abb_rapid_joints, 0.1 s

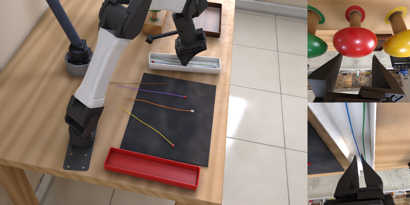R joints 52 34 83 50 108 51, 352 36 20, 38 -1 -92, 2 100 0, 13. L joints -1 -34 137 39 86 -18, 305 307 106, 62 -5 -78, 27 95 15, 75. Camera 248 -843 794, 1 66 -75, 100 5 5
T_ROB_R: MoveAbsJ [51.5,33.6,82.9,49.5,107.7,50.8], vmax, fine, tool0;
T_ROB_R: g_MoveTo 12.9;
T_ROB_L: MoveAbsJ [-0.8,-33.6,136.8,38.6,86.4,-18.4], vmax, fine, tool0;
T_ROB_L: g_MoveTo 75.0;

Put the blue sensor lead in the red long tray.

T_ROB_R: MoveAbsJ [51.5,34.0,83.6,48.5,107.6,50.8], vmax, fine, tool0;
